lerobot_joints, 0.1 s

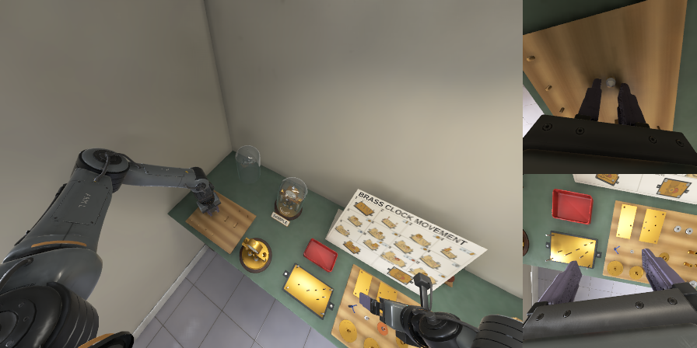R joints 89 62 -102 129 -69 -19 -46, 404 -248 261, 24 9 -97, 35 -94 0, 94. L joints 72 59 -122 82 -43 -3 2, 405 455 27, 0 0 -100, 92 -39 0, 28. Torso joints 657. Base. Camera 221 40 880, 49 32 -81, 55 -84 0
{"right_j1.pos": 89.3, "right_j2.pos": 62.2, "right_j3.pos": -102.2, "right_j4.pos": 129.4, "right_j5.pos": -69.3, "right_j6.pos": -19.0, "right_j7.pos": -46.3, "right_grip.pos": 100, "left_j1.pos": 72.3, "left_j2.pos": 58.8, "left_j3.pos": -121.5, "left_j4.pos": 82.2, "left_j5.pos": -42.6, "left_j6.pos": -3.2, "left_j7.pos": 2.0, "left_grip.pos": 30, "t1.pos": 656.6, "forward.pos": 0.0, "left.pos": 0.0, "turn_left.pos": 0.0}

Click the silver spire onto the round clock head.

{"right_j1.pos": 89.3, "right_j2.pos": 62.2, "right_j3.pos": -102.2, "right_j4.pos": 129.4, "right_j5.pos": -69.2, "right_j6.pos": -19.0, "right_j7.pos": -46.3, "right_grip.pos": 100, "left_j1.pos": 71.4, "left_j2.pos": 58.1, "left_j3.pos": -121.4, "left_j4.pos": 81.1, "left_j5.pos": -41.8, "left_j6.pos": -3.1, "left_j7.pos": 1.9, "left_grip.pos": 30, "t1.pos": 656.7, "forward.pos": 0.0, "left.pos": 0.0, "turn_left.pos": 0.0}
